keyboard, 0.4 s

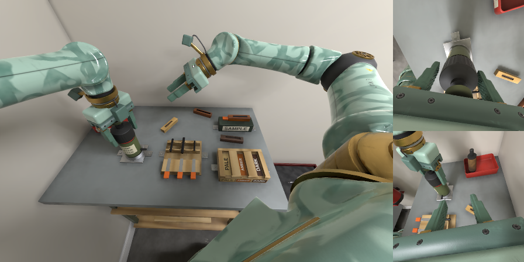R -81 258 413, -81 58 -13, -15 1 99, 47. L -228 336 303, 1 100 -1, 44 1 90, 73. Base. Head -37 47. Camera 450, 0 73 68, 100 0 0

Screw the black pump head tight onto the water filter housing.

L> d1 f1 s1 q18
